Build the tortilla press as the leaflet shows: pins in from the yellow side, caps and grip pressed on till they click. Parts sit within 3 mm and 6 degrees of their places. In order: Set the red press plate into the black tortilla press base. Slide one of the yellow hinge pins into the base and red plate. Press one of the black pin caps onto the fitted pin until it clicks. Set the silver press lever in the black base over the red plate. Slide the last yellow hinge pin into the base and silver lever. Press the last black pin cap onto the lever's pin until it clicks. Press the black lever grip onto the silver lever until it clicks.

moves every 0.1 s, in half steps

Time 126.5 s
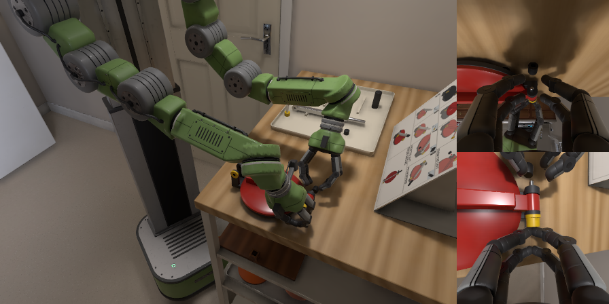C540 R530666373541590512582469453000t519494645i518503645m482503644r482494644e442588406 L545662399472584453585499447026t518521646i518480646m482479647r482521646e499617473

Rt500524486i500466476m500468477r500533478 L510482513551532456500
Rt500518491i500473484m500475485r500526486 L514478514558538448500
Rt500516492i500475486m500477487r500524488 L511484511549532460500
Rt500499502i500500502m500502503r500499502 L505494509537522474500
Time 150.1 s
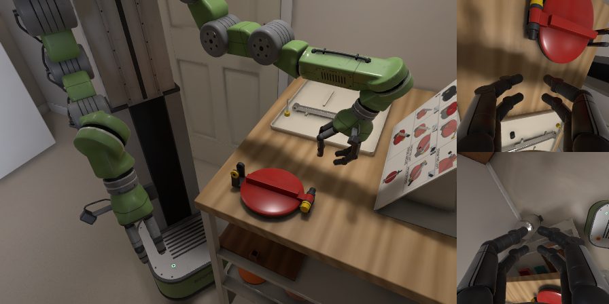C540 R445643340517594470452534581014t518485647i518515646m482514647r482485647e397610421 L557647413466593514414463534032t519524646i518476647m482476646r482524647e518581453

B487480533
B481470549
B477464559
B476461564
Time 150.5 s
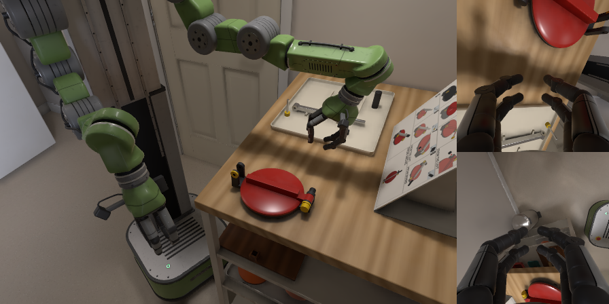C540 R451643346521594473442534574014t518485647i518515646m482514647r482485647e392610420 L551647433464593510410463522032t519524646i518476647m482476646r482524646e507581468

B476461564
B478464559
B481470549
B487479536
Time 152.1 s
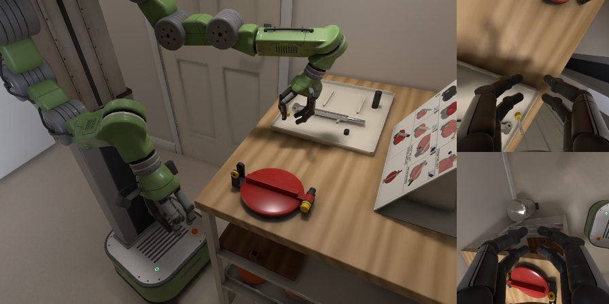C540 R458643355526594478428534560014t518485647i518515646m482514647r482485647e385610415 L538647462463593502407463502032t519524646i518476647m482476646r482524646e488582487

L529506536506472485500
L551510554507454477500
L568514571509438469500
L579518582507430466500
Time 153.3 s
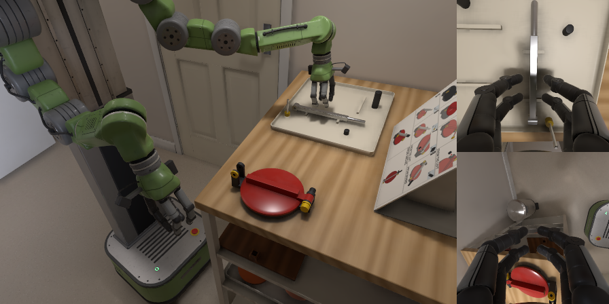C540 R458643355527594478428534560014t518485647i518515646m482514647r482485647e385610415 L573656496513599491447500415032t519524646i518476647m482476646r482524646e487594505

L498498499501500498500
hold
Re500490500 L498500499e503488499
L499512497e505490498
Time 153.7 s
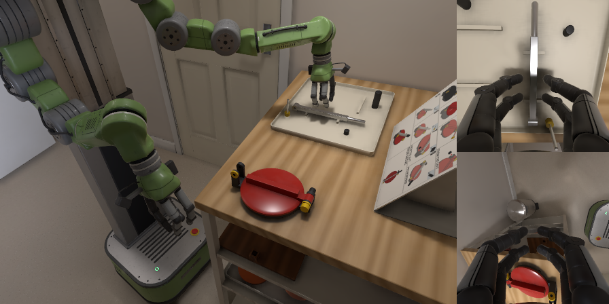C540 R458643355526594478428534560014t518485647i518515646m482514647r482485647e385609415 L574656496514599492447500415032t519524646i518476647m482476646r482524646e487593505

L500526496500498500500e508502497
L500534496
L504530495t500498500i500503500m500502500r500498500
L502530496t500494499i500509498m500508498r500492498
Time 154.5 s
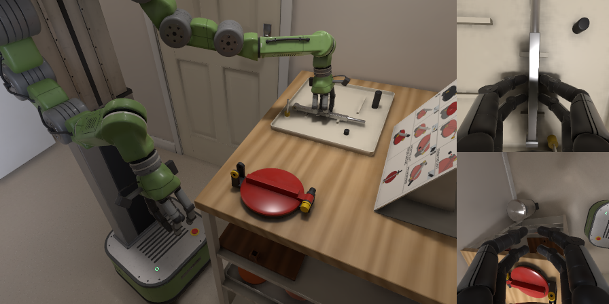C540 R458643355526594478428534560014t518485647i518515646m482514647r482485647e385609415 L575667495514599492448500415019t519518645i518483645m482483645r482517645e489595504

L498496499t500500501i500499501m500499502r500501502
Lt500495500i500504500m500507500r500493500
Li500505500m500510500r500495500
Lt500495500i500504500m500505500r500495500
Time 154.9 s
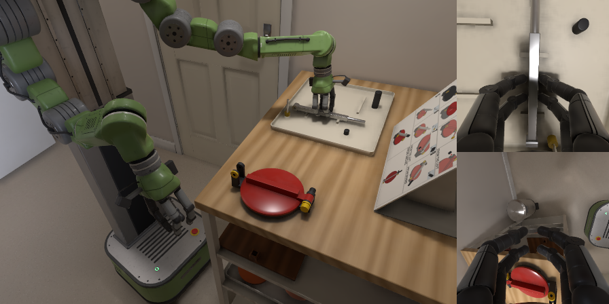C540 R458643355526594478428534560014t518485647i518515646m482514647r482485647e385609415 L575667495514599492448500415017t519516646i518483646m482485646r482516647e490595504

Lt500495500i500504500m500499500r500501500
Lt499500500i500505500m500499500
Lt500495498i500507498m500509497r500492497
Lt500484492i500522489m500524489r500476489
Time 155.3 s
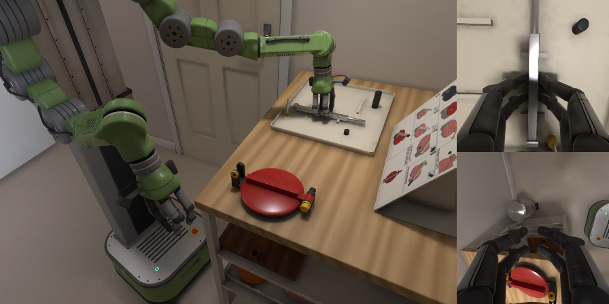C540 R458643355526594478428534560014t518485647i518515646m482514647r482485647e385609415 L575667495514599492448500415012t518514647i518486647m482487646r482515646e490595504

Lt500474486i500534479m500536479r500464480
Lt500472484i500537476m500538475r500461476
Lr500462476
hold
hold
Li500537476
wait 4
L496496498
hold
hold
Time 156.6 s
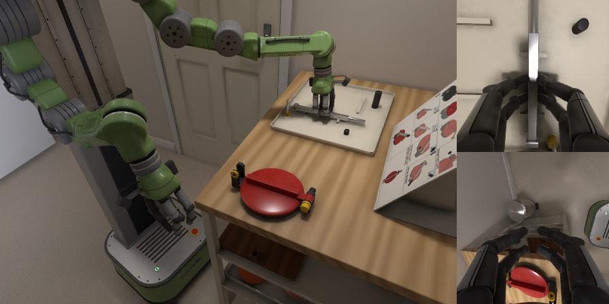C540 R458643355526594478428534560014t518485647i518515646m482514647r482485647e385609415 L575667494514599492448500415009t519513646i518487646m482488646r482513646e490595504

hold
L498478499
L498458499
L496436498
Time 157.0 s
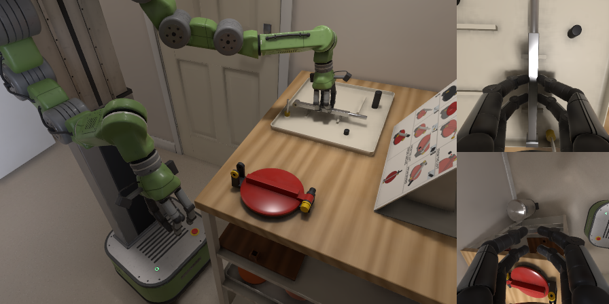C540 R458643355526594478428534560014t518485647i518515646m482514647r482485647e385609415 L575661494514599492448500415009t519513646i518487646m482488646r482513646e489594504

L494424500502500501500
L496428500
L496446500
L497470501
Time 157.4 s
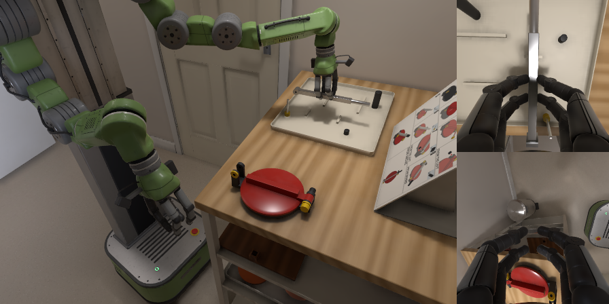C540 R458643355526594478428534560014t518485647i518515646m482514647r482485647e385609415 L575648494514599492448501415009t519513646i518487646m482488646r482513646e489589504

hold
hold
hold
L485494479
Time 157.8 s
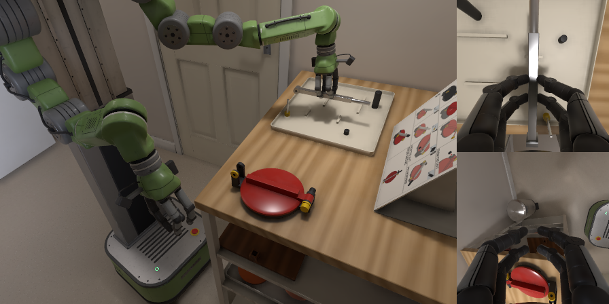C540 R458643355526594478428534560014t518485647i518515646m482514647r482485647e385609415 L575648494514599492448501414009t519512646i518487646m482488646r482513646e489588504

L470494457
L457492437500498500500
L450490421
L446492415
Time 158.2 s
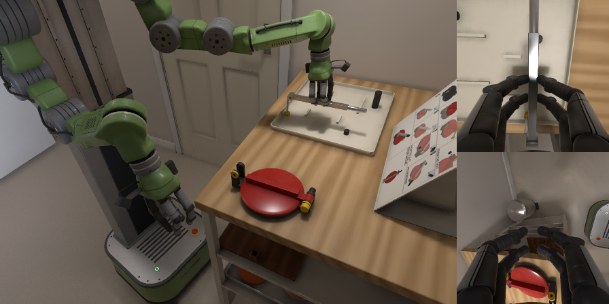C540 R458643355526594478428534560014t518485647i518515646m482514647r482485647e385609415 L566647479514599493449501414009t519513646i518487646m482488646r482513646e482591499

L444494416
L446494417
L447492418
L447490418
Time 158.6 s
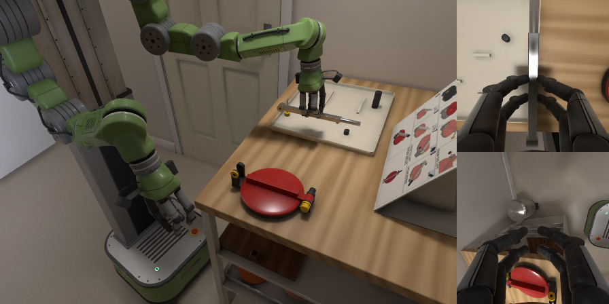C540 R458643355526594478428534560014t518485647i518515646m482514647r482485647e385609415 L555646461514599493449501414009t519513646i518487646m482488646r482513646e474592492

L446492417499498502500
L446492415
L446494417
L447492418
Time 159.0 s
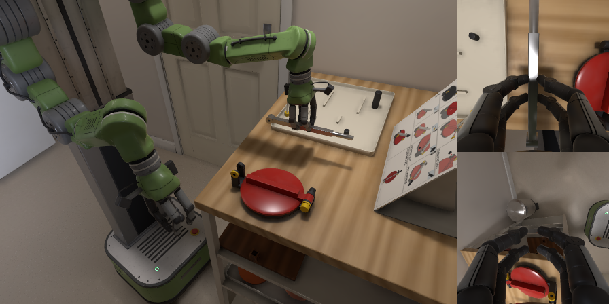C540 R458643355526594478428534560014t518485647i518515646m482514647r482485647e385609415 L543645442514599493450501413009t519513646i518487646m482488646r482513646e468591486

L447492418
L447492418
L447492420
L446492417497498501500
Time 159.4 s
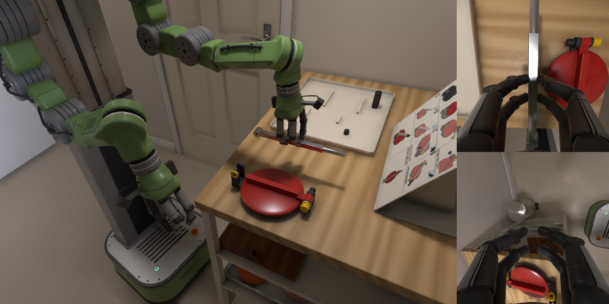C540 R458643355526594478428534560014t518485647i518515646m482514647r482485647e385609415 L532643423514599493450501413009t519512646i518487646m482488646r482513646e464590478

L447492418
L447492418
L449494420
L455504430
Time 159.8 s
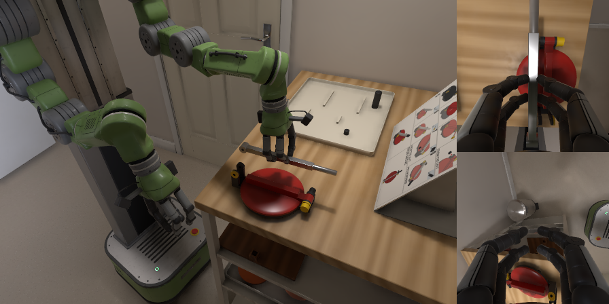C540 R458643355526594478428534560014t518485647i518515646m482514647r482485647e385609415 L521643405513599493451500413009t519513646i518487646m482488646r482513646e462586469

L463518443
L477528467
L489530489
L497518501
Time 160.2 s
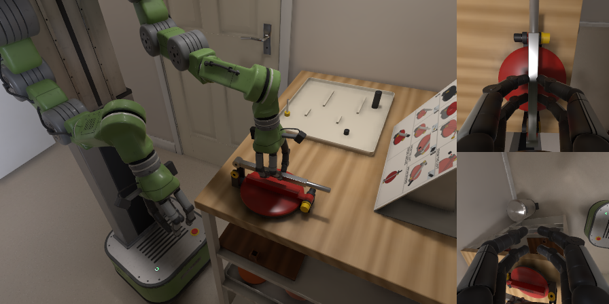C540 R458643355527594478428534560014t518485647i518515646m482514647r482485647e385609416 L517649398513599493451500413009t519513646i518487646m482488646r482513646e461587465

L498504504
hold
hold
hold
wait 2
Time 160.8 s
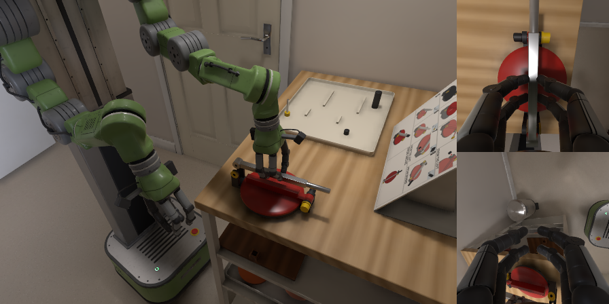C540 R458643355527594478428534560014t518485647i518515646m482514647r482485647e385609415 L517649398513599492451500413009t519512646i518487646m482488646r482513646e461588465

L500500504
hold
hold
Lt500474486i500537475m500538475
hold
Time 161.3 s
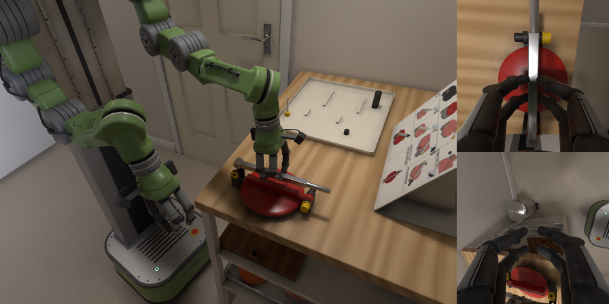C540 R458643355527594478428534560014t518485647i518515646m482514647r482485647e385609415 L517650398513599492451500413009t519513646i518487646m482488646r482513646e461588465

L497502503
L493512506
L493518506
L496522505
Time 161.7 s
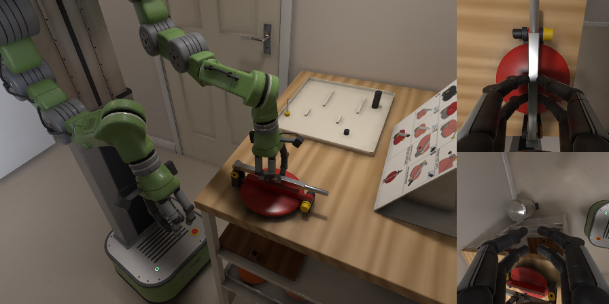C540 R458643355527594478428534560014t518485647i518515646m482514647r482485647e385609415 L516653399513599492451500413009t519513646i518487646m482488646r482513646e460589465

L499520502
L499518502
L499512502
hold
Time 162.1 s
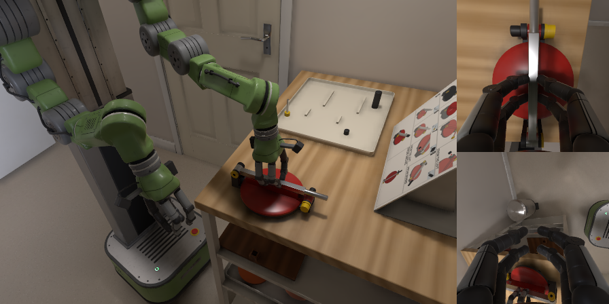C540 R458643355527594478428534560014t518485647i518515646m482514647r482485647e385609415 L516657399513599492451500413009t519513646i518487645m482488646r482513646e461591465

hold
Lt500480490i500529483m500530483r500471484
Lt500493497i500511496m500511496r500489496
Lt500501500i500499500m500499500r500500501
Lt500501500r500501500
Lt500501500i500499500m500499500r500501500
Lt500502499i500499499m500499499r500502499
Lt500506500i500495500m500494500r500505500
Lt500507500i500493500m500492500r500507500
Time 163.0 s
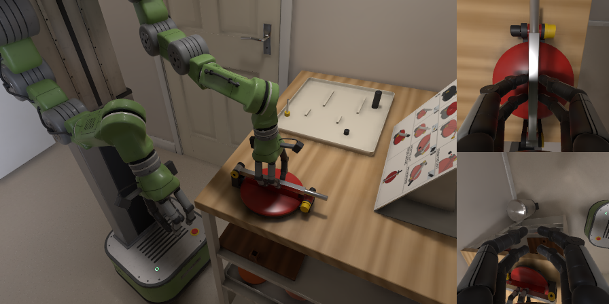C540 R458643355527594478428534560014t518485647i518515646m482514647r482485647e385609415 L516657399513599492451500413018t519517646i518484646m482484646r482517646e461591465

Lt500504501m500494501r500505501
Lr500502500
hold
Li500500501
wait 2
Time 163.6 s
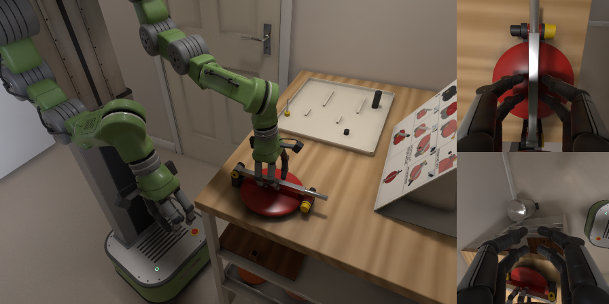C540 R458643355527594478428534560014t518485647i518515646m482514647r482485647e385609415 L516657399513599492451500413028t519521647i518478647m482478647r482521646e461591465

L497476501
L499456508t500497500i500503500m500504500r500498500
L509454536498502499500t500495500i500506500m500506500r500495500
L522464567496506498500t500495500
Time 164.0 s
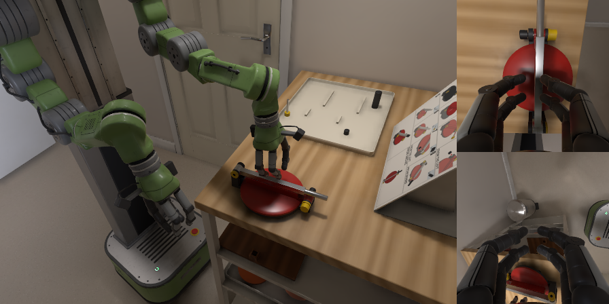C540 R458643355527594478428534560014t518485647i518515646m482514647r482485647e385609415 L518649404514599491449499414020t519518647i518482647m482482647r482519646e460589468

L529482592495508496500t500499500i500502500m500502500r500499500
L534498607497508497500t500493498i500510496m500510496r500491497
L536506612502508496500t500499500i500501500m500501500r500498500
L535508610505508498500t500496499i500506498m500506498r500494499
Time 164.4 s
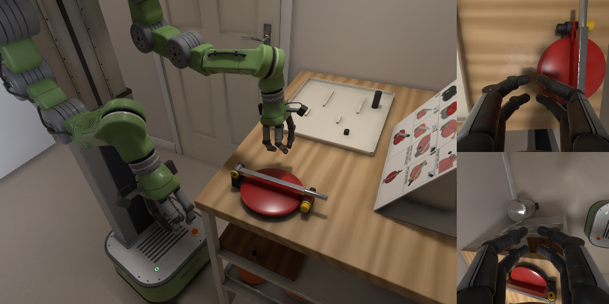C540 R458643355527594478428534560014t518485647i518515646m482514647r482485647e385609415 L525649427516598488444499417011t519514646i518487646m482487646r482514645e457593482

L534508605510508502500t500502501i500497502m500497502r500502502e504512536
L536506606515508506500i500497501m500497501r500502501e515506526
L536506606518508509500
L536506608520508515500
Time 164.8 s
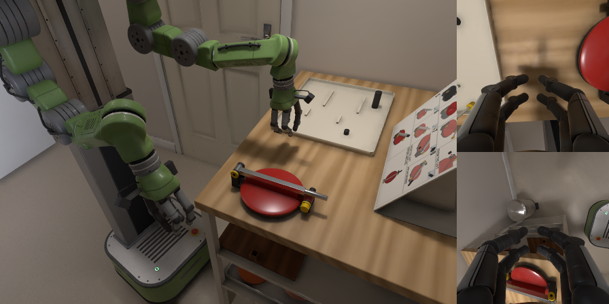C540 R458643355527594478428534560014t518485647i518515646m482514647r482485647e385610415 L533650451510600498439504421014t519515647i518485647m482485647r482515647e459595489

L536506606522508520500
L538506607525508523500
L538508607527506529500
L539506605527506533500
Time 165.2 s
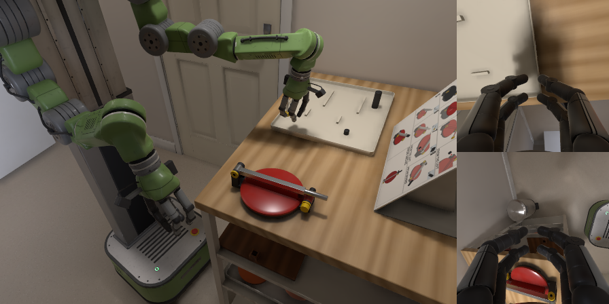C540 R458643355527594478428534560014t518485647i518515646m482514647r482485647e385610415 L541652475489598516433505426015t519515647i518484647m482484647r482515647e473589491

L537506600527506535500
L533506592527504535500
L524502568521504528500
L514498545514502519500
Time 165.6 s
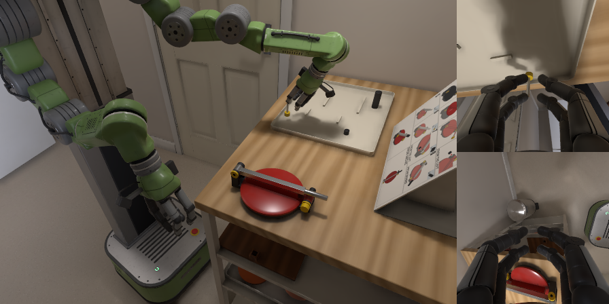C540 R458643355526594478428534560014t518485647i518515646m482514647r482485647e385610415 L548653493467589532430500428015t519515647i518484647m482484647r482515647e494580491

L503498523508500508500
hold
L496498500
hold
